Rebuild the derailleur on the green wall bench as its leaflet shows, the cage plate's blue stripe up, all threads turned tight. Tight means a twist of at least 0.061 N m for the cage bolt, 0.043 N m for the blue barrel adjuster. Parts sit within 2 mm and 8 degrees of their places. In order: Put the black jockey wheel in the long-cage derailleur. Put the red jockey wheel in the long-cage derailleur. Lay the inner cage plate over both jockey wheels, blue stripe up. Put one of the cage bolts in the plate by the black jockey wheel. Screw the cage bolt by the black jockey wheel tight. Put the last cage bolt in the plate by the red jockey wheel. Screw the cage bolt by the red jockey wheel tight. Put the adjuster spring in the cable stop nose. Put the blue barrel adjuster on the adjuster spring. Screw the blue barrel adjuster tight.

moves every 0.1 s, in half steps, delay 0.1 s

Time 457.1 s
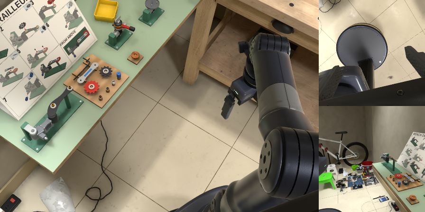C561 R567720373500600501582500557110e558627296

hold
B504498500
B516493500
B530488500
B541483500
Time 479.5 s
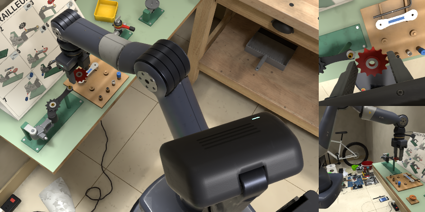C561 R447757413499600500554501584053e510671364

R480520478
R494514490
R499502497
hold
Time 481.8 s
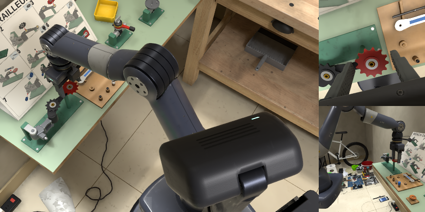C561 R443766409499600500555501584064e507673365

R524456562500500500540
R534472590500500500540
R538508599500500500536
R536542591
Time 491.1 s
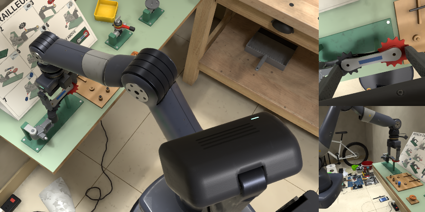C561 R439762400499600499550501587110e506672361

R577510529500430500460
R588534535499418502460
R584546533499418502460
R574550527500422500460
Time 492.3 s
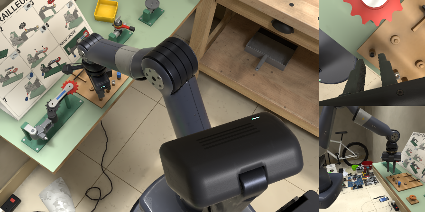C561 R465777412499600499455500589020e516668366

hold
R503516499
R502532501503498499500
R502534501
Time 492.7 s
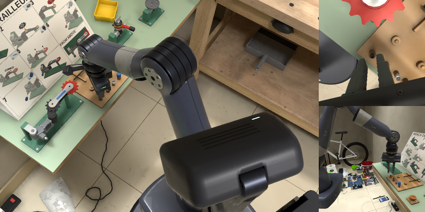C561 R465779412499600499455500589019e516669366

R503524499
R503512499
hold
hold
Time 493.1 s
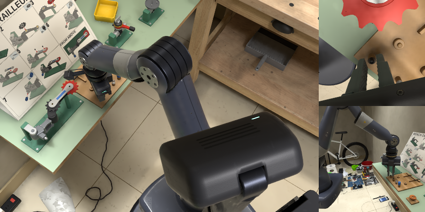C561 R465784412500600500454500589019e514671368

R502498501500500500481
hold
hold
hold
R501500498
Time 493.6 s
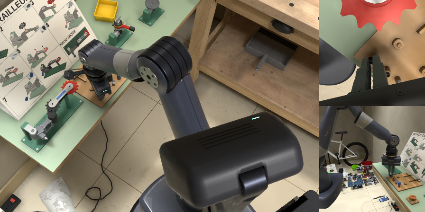C561 R465783412500600500454500589007e514671368

hold
hold
R501476498500488500500
R497452496500472500500
R487432491500444500500
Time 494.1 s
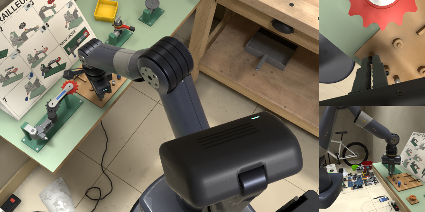C561 R465780412500600500449500586006e514670368

R474428484500418500500
R460430477500406500500
R450440471498404499500
R443450466498404499500
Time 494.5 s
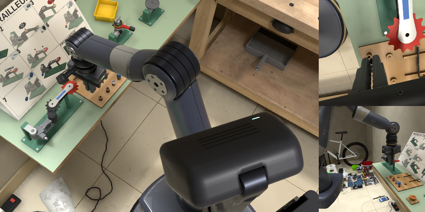C561 R458765408500600501409499540006e517666362

R438456463499404502500
R435462461499404502500
R435468461500406500500
R435478461500408500500
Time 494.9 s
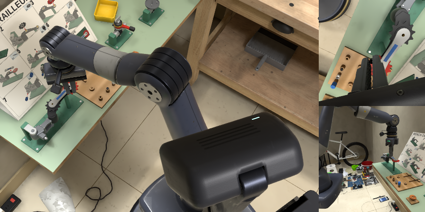C561 R444756399500600500405500469006e513667358

R438488463500414500500
R455502474499438502500
R476512485499462502500
R492510494499482502500
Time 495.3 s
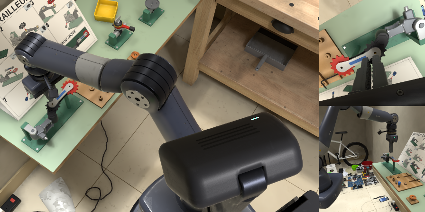C561 R432756392500600500437500422006e505671357

hold
hold
R502498501500500500500
R502498501
hold
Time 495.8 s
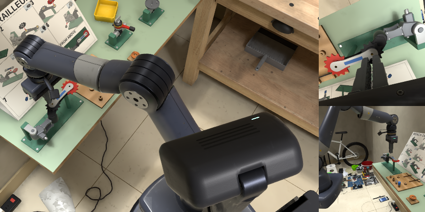C561 R432756392499600500439500421006e505671357

hold
R503514499
R503528499
R503526499
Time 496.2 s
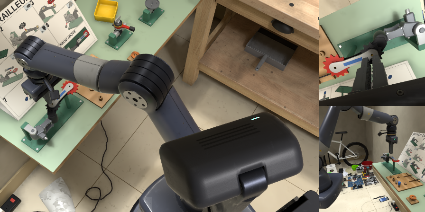C561 R432759392500600500439500421006e504671357

R503514499499500502500
R503508499
R503506499
hold
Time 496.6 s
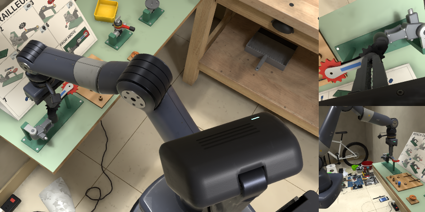C561 R432762392499600500439499421006e503672357

R502502501
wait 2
R502502501500550500500
R502502501500600500500
R502502501500616500500
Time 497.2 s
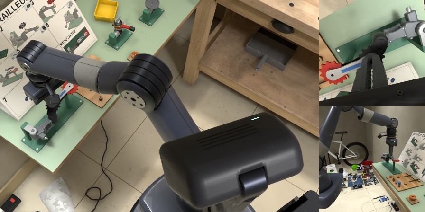C561 R432762392499600500428499431006e503672357

R502502501500618500500
R502502501500618500500
R502502501500620500500
R502502501500620500500
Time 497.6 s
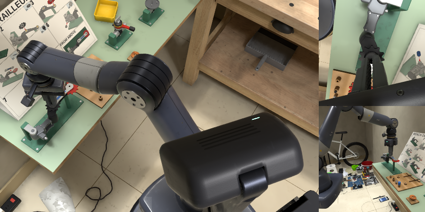C561 R432762392499600500401499512006e503672357

R502502501500620500500
R502502501500618500500
R502502501500618500500
R502502501500618500500
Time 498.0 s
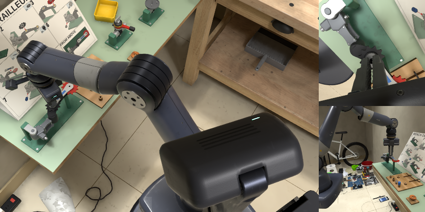C561 R432762392499600500457500590006e503672357

R502502501500620500500
R502502501500620500500
R502502501500622500500
R502502501500620500500
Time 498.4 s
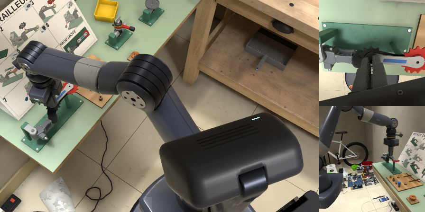C561 R432762391499600500533500594006e503672357

R502502501500620500500
R502502501500618500500
R502502501500620500500
R502502501502620501500
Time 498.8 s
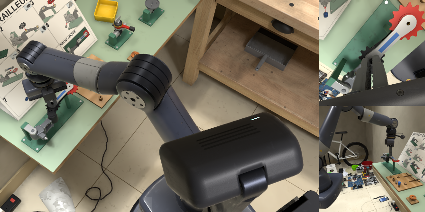C561 R432762391499600500594501533006e503672357

R502502501502620501500
R502502501500618500500
R502502501500620500500
R502502501500620500500
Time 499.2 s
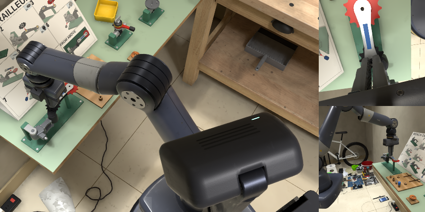C561 R432762391499600500585501447006e503672357

R502502501500610500510
R502502501500572500507
hold
hold
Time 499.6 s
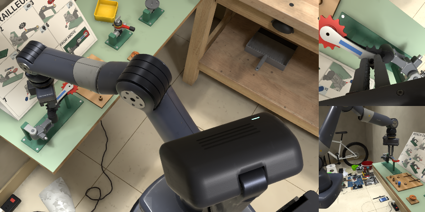C561 R432762392499600500527500404013e503672357

R503498499502494501500
R503498499500452500500
R503498499500408500500
R502498501499390502500
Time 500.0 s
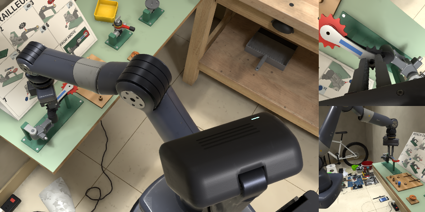C561 R432762391500600500540500408013e503672357

R502498501499386502500
R502498501500386500500
R503498499500384500500
R503498499500384500500
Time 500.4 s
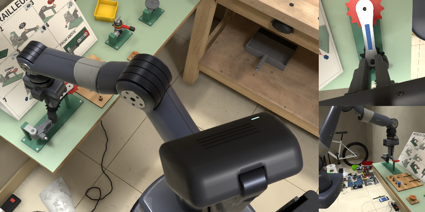C561 R432762392499600500598501480013e503672357

R504498500500384500500
R503498499500386500500
R503498499500384500500
R502498501500386500500
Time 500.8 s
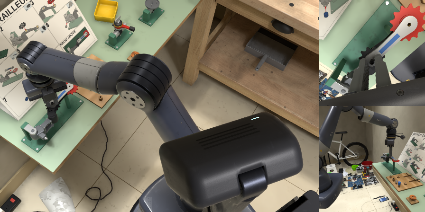C561 R432762392499600500584501554013e503672357

R502498501500384500500
R503498499500386500500
R503498499500386500500
R503498499500386500500
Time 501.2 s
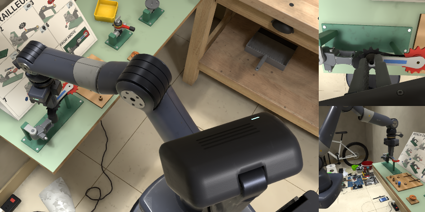C561 R432762392499600500513500599013e503672357

R502498501500384500500
R503498499500386500500
R503498499500386500500
R503498499499384502500
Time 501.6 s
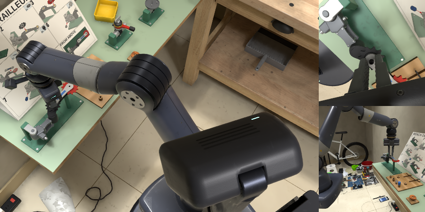C561 R432762392500600500433500574013e503672357

R502498501499384502500
R502498501500384500500
R503498499502384501500
R503498499502386501500
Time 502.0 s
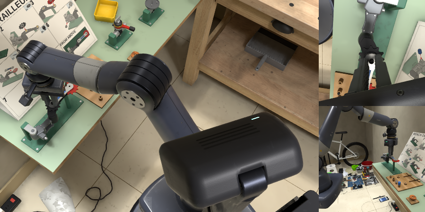C561 R432762392499600500401499485013e503672357

R503498499500394500500
R502498501500434500500
R502498501500476500500
hold
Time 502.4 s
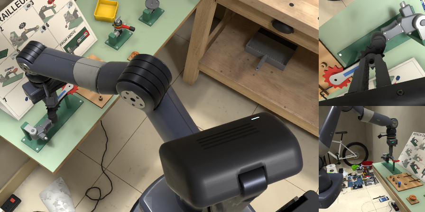C561 R432762392499600500427499431013e503672357

hold
R503498499499500502487
hold
hold
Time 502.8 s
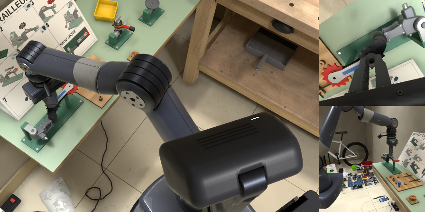C561 R432762392499600500429499430009e503672357

hold
R503498499500510500500
R503498499500550500500
R503498499500594500500
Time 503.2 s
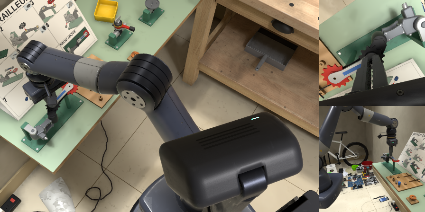C561 R432762392499600500427499432006e503672357

R503498499500614500500
R503498499500616500500
R503498499500618500500
R503498499500618500500
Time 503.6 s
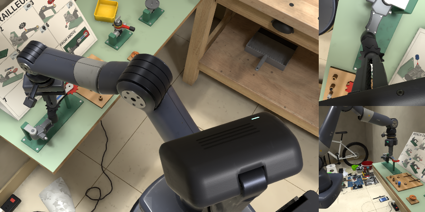C561 R432762392499600500400499504006e503672357

R503498499500618500500
R500498500500620500500
R500498500499618502500
R500498500499620502500
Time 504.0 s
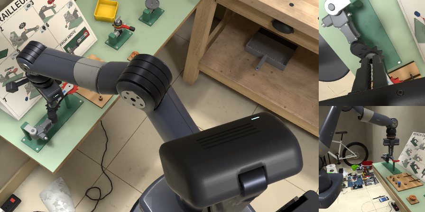C561 R432762392500600500450500586006e503672357

R500498500499620502500
R500498500500618500500
R502498501500616500500
R502498501501620503500
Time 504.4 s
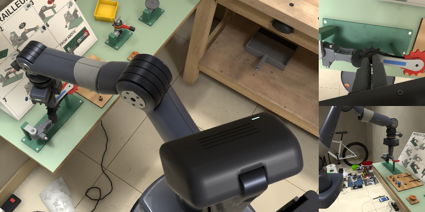C561 R432762392500600500525500597006e503672357

R502498501501620503500
R502498501500620500500
R502498501500618500500
R502498501500618500500
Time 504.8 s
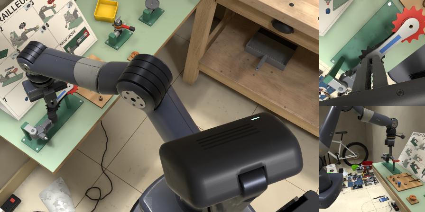C561 R432762391499600500596501529006e503672357

R502498501500618500500
R502498501500618500500
R502498501502618501500
R502498501502616501500
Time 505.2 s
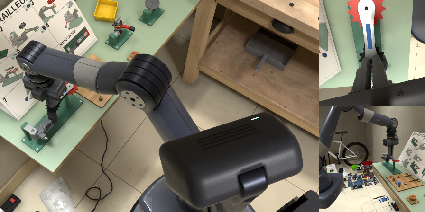C561 R432762391499600499588500453006e503672357

R502498501500618500500
R502498501500612500510
R502498501500566500507
R503498499500524500500
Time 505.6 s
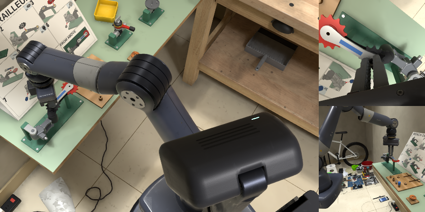C561 R432762392499600500521500402013e503672357

hold
R503500499500492500500
R503500499500450500500
R503498499500408500500
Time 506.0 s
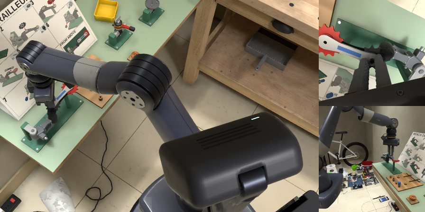C561 R432762392499600500513500401013e503672357

R502498501499390502500
R502498501499386502500
R503498499500384500500
R503498499502384501500
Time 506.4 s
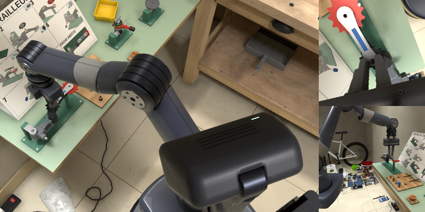C561 R432762392499600499578500438013e503672357

R503498499500386500500
R503498499500384500500
R502498501500384500500
R502498501500384500500
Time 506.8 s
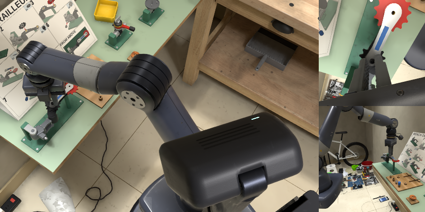C561 R432762392499600500598501520013e503672357

R503500499500388500500
R503500499500386500500
R503498499500386500500
R502498501500386500500
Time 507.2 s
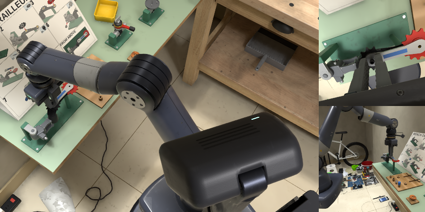C561 R432762392499600500547500588013e503672357

R502498501500386500500
R503498499500384500500
R503498499500386500500
R503498499500386500500
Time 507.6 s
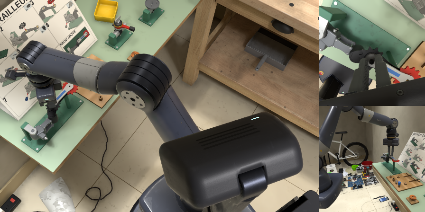C561 R432762392499600500453500588013e503672357

R503498499500386500500
R503498499500386500500
R502498501500384500500
R502498501500386500500
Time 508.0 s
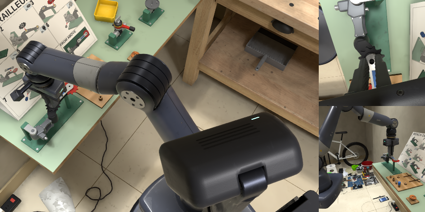C561 R432762391500600500402500521013e503672357

R503500499499384502500
R503500499499394502500
R504498502502434501500
hold
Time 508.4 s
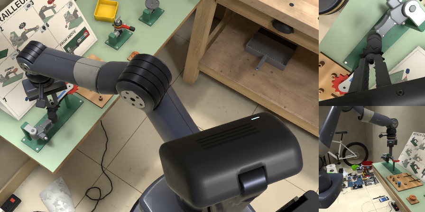C561 R432762391499600499414499449013e503672357

R503498499
hold
R503498499500500500487
hold
hold
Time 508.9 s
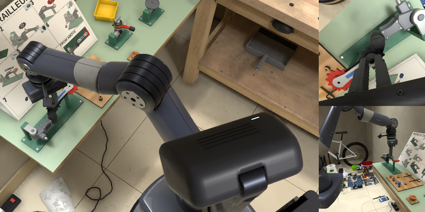C561 R432762392499600500419500441008e503672357

hold
R502498501500508500500
R502498501500550500500
R502498501499594502500
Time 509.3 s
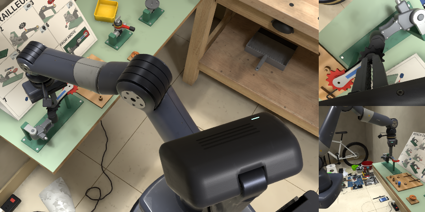C561 R432762392499600500418500443006e503672357

R502498501499612502500
R502498501500618500500
R502498501500620500500
R502498501500620500500
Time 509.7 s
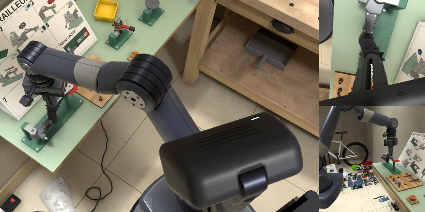C561 R432762392499600500402499517006e503672357

R502498501500620500500
R502498501500620500500
R502498501500618500500
R502498501500618500500
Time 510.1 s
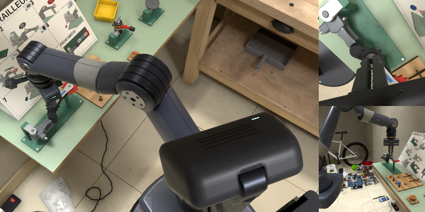C561 R432762392499600500452500588006e503672357

R502498501500618500500
R502498501500618500500
R502498501500618500500
R502498501502620501500
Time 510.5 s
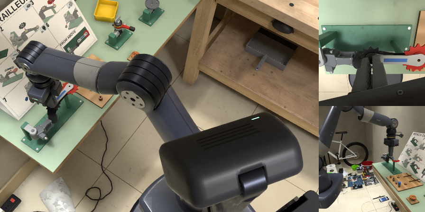C561 R432762392499600500539501592006e503672357

R502498501502616501500
R502498501500616500500
R502498501500618500500
R502498501500618500500
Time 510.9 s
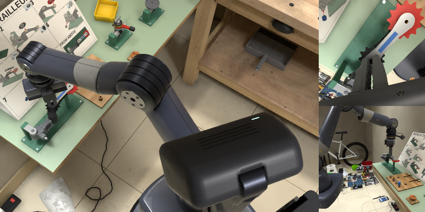C561 R432762392500600500596500527006e503672357

R502498501502616501500
R502498501502616501500
R502498501502618501500
R502498501500620500500
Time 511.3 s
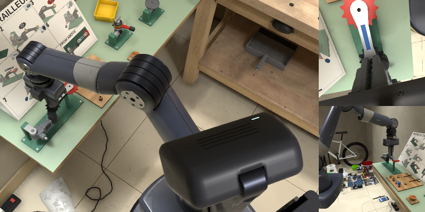C561 R432762392500600500574500433006e503672357

R502498501500618500500
R502498501502610501510
R502498501502566501507
R503498499499524502500
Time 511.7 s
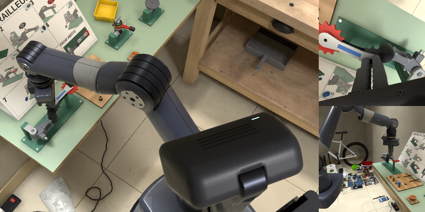C561 R432762392499600500508500400010e503672357

hold
R503500499500492500500
R503500499500452500500
R503498499500408500500
